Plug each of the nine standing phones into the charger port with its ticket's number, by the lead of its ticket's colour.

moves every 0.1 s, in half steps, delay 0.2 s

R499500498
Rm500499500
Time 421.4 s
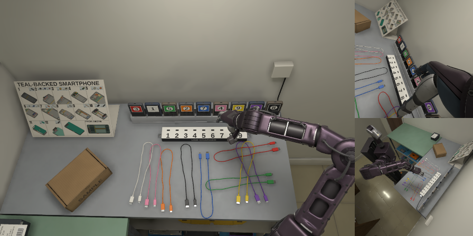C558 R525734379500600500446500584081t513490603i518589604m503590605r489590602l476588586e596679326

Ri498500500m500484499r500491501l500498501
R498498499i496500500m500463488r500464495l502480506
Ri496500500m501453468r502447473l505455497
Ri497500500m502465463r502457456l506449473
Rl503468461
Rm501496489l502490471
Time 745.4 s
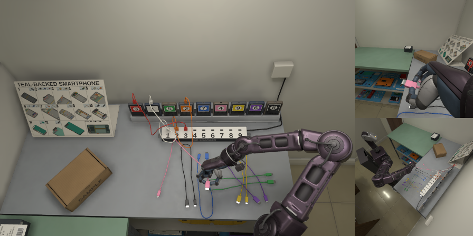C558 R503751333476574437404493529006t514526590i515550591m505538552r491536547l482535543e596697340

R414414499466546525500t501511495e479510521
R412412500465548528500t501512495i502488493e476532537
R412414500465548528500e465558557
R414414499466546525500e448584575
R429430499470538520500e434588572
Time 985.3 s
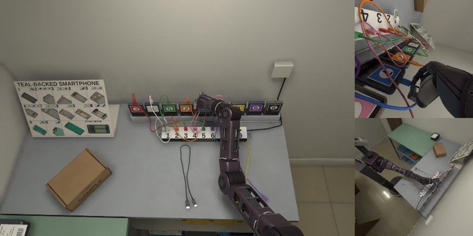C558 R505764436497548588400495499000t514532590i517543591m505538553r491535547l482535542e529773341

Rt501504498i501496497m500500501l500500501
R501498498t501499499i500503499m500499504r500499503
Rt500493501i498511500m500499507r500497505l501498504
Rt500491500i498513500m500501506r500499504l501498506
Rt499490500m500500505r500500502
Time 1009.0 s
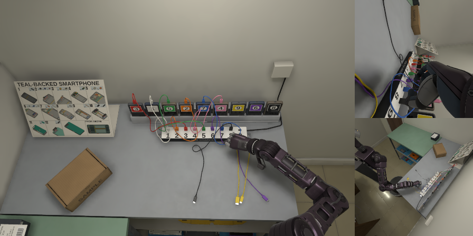C558 R536785390490578562401484505013t514522591i514557592m506537563r492533555l482533550e610760316

R428518396441496497500
R428520396441498497500
R429520398441498497500e460506533
R428520396441498497500e457508532
R429520398441496499500e457506532
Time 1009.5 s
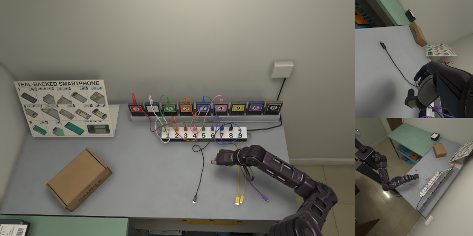C558 R520789364492598517401490510013t514522591i514557592m506537563r492533555l482533550e603763322

R429520398441498499500e456502534
R429520398441498499500e451510525
R430520400443498499500
R438526412449498499500
R451534427458498498500
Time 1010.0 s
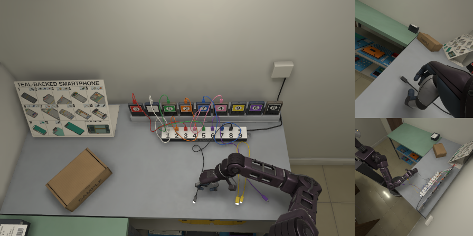C558 R503794338493595468401497512013t514522591i514557592m506537563r492533555l482533550e593764329

R470538457475500499500
R487536479
R496524493498500501500
hold
hold
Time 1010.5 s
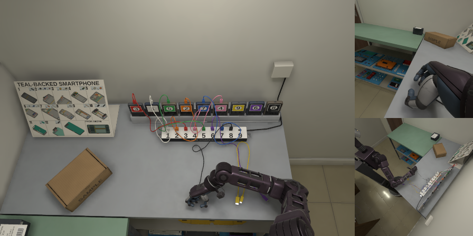C558 R495802325494584446401500511013t514522591i514557592m506537563r492533555l482533550e584771327

hold
hold
hold
R502500499
hold
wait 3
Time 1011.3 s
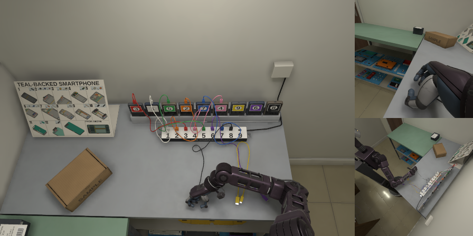C558 R495803325494584446401500511013t514522591i514557592m506537563r492533555l482533550e584771326

R499498498 B492501497
B479502492
B463503487
B452504484
B445505482
B445505481
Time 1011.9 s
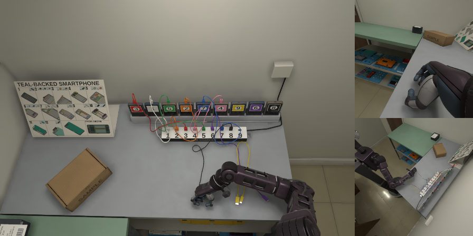C558 R503803327494584446401501513013t514522591i514557592m506537563r492533555l482533550e593771327

B450504482
B461503486
B473502491
B488501496
hold
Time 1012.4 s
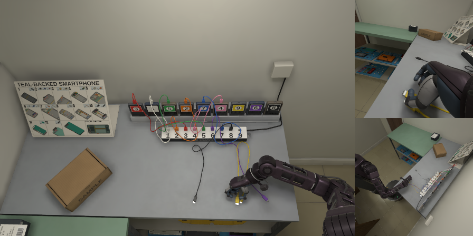C558 R537802334489584447402500519013t514522591i514557592m506537563r492533555l482533550e624771328

hold
hold
hold
hold
hold
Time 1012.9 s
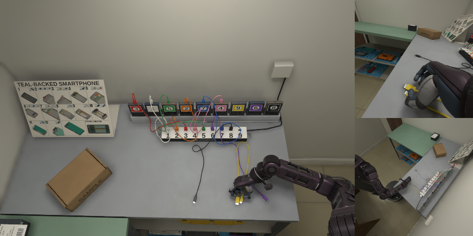C558 R539803335490584447402500520013t514522591i514557592m506537563r492533555l482533550e628771328

hold
hold
R497506509
R496514522
R496524535
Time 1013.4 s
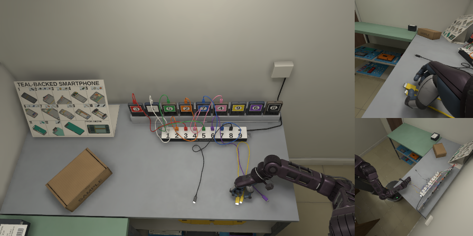C558 R540802335489584447402500520013t514522591i514557592m506537563r492533555l482533550e628771328

R495532539
R496532528
R497528511
R498518492
R497508482
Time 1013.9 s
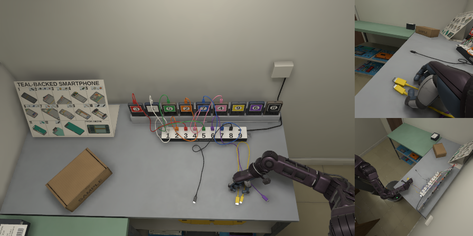C558 R539808342489584447402500520013t514522591i514557592m506537563r492533555l482533550e625771330

R495504476
R494504475
R494504473t500499501
R496504472
R496504474
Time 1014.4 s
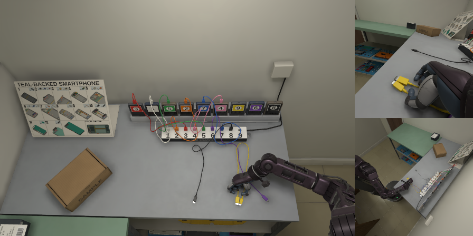C558 R538810339489584447402500520012t514522590i514557591m506537563r492533555l482533550e624772328

R497506476
Rt500498501i500501500
hold
R498506494
Ri499501501
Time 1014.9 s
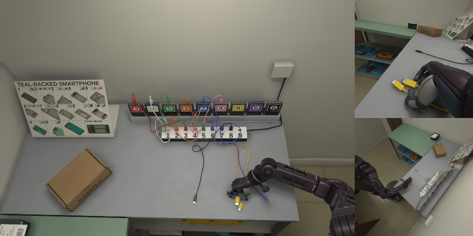C558 R537810335489584447402500520012t514522590i514557591m506537563r492533555l482533550e625773327

Rt499498502
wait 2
R501502496t500504501i500496501
R501500496
R498500494i501495500
R499498496t500503500i501495500
R499490496i501495500
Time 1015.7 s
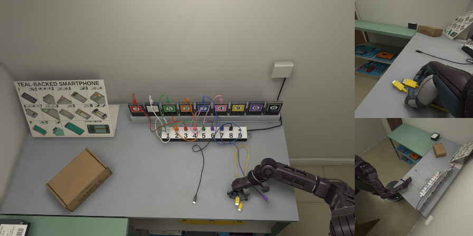C558 R538810335489584447402500520009t515524591i515554592m506537563r492533555l482533550e625773327

R499480498t499498499i500499499
R499468498t500504498i501494497m500500499r500500499
R499464498t501510495i502490494m500500497r500500498l500500498
R499474498t501513494i502488493r500500497
Rm500500497l500500498
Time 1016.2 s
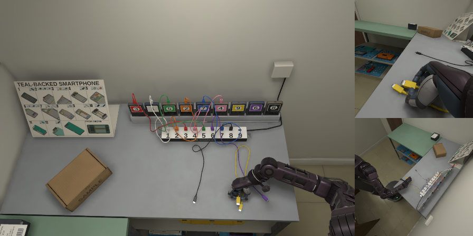C558 R537807334489584447402500520007t514524590i515550591m506537562r492533555l482533550e626773327

Rt501512494i502488493m500500497r500500498l500500498
Rr500500498
Rm500500497r500500498l501500498
R499494502504500499500
R502484512510500499500m500500498r500500498l500501498
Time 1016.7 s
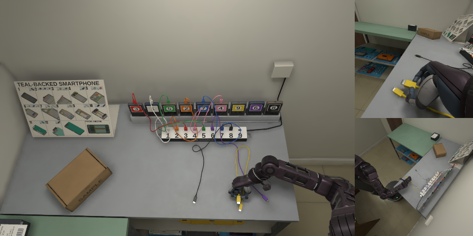C558 R538803334489584447402500520005t515526590i515550592m506537557r492533551l482533546e626772328

R506474527523500499500m500500498r500500498l500500498
R513470544537498497500
R518470557549496497500m500500498r500501499l500501499
R521470569558496497500
R521468575561496496500
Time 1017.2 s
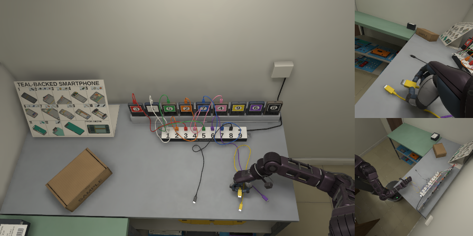C558 R539799341491592462402498519005t515526590i515550592m506537554r492533549l482533544e628769331

R521468575563498495500m500501499r499501499l500501499
R521470575563496495500
R522470577563496495500
R522470577563496495500
R522470577564498497500r500501499
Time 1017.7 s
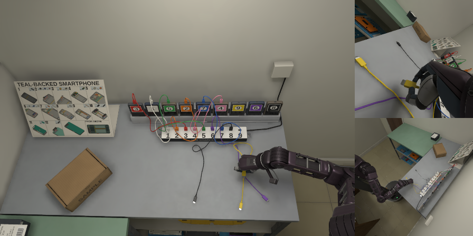C558 R545792362495599513401493513006t515526590i515550592m506538553r491535547l482535543e633762336

R522472577566498497500
R522474577563496495500
R517486591561496494500
R511504612555498496500
R506522622547498498500
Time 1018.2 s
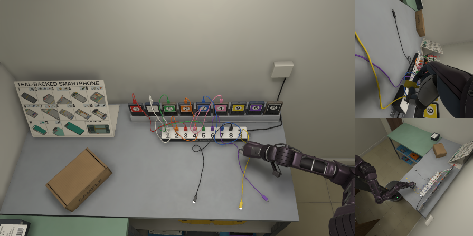C558 R551785383497579561401491506006t515526590i515550592m506538552r492536547l482535543e637759335

R503530620539498498500
R501528598527498498500
R500520569
R500512540504500501500
R498504515
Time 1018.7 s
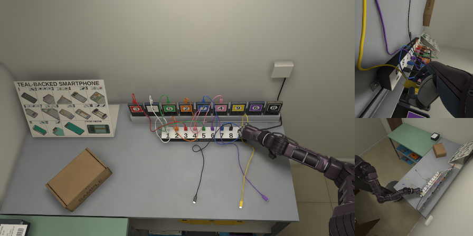C558 R553789411497555584400493501006t515526590i515550592m506538552r492536547l482535543e633760337

hold
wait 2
R499500498
R498502499
R496510499502502499500
R492516500
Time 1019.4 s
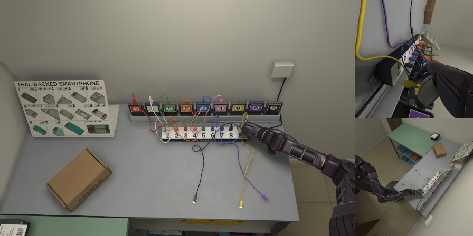C558 R553790415497554584400492501006t515526590i515550592m506538552r492536547l482535542e631759340

R485520500
R481516500
R480510498
R480502498
R483500499
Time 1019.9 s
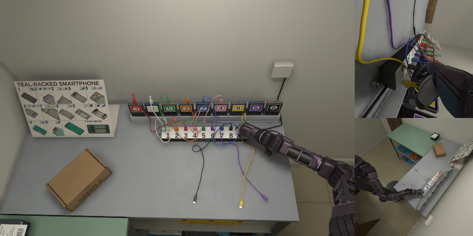C558 R551793415498554584400493502006t515526590i515550592m506538552r492536547l482535542e627762339

R485498498
R489498497
hold
hold
hold
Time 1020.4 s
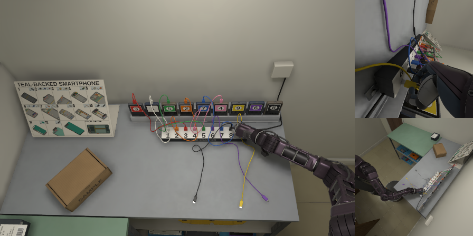C558 R547794415498554584400493502006t515526590i515550592m506538552r492536547l482535542e624763339

R501500498501500502500
R501504498
R501506498
R499506498
R500504500502500499500
hold
